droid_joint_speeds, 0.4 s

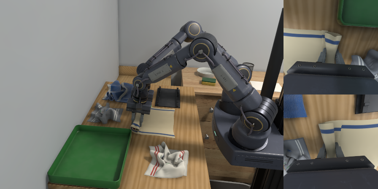R joints -12 54 10 80 -37 54 -48, 557 -50 17, 9 0 -100, -100 1 -9, 27. L joints -30 54 -22 82 -4 47 -73, 557 73 18, 9 0 -100, 100 -1 9, 27. Torso joints 485. Base. Camera 418 1105 706, 10 -88 -46, -99 -13 2

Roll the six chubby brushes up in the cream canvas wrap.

[-0.22, -0.21, -0.27, 0.48, -0.38, -0.62, 0.49, 0.78, -0.26, -0.15, -0.20, 0.48, -0.15, -0.71, 0.23, 0.78, 0.000, 0.000, 0.000, 0.000]
